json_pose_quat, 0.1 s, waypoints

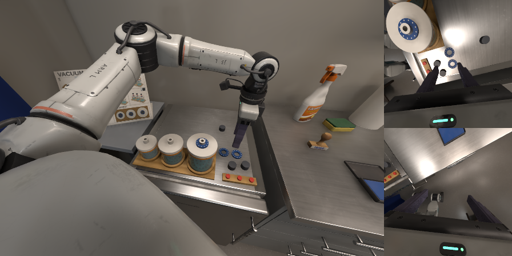R 400 -300 245, 0 0 -100, -11 -99 0, 128. L 507 142 119, -1 0 -100, 93 37 -1, 61. Base. Head 40 42. Camera 134 54 479, 57 48 -67, 64 -76 0
{"right": {"position": [0.400, -0.300, 0.245], "rotation": [0.001, -0.999, 0.055, -0.001], "gripper": 0.128}, "left": {"position": [0.507, 0.142, 0.119], "rotation": [0.006, -0.562, -0.827, 0.002], "gripper": 0.061}, "base": [0.000, 0.000, 0.000], "head": [0.701, 0.733]}

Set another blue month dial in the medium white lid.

{"right": {"position": [0.400, -0.301, 0.246], "rotation": [0.002, -0.999, 0.055, -0.001]}, "left": {"position": [0.532, 0.126, 0.045], "rotation": [0.000, -0.584, -0.812, 0.000]}, "base": [0.000, 0.000, -0.001], "head": [0.683, 0.733]}
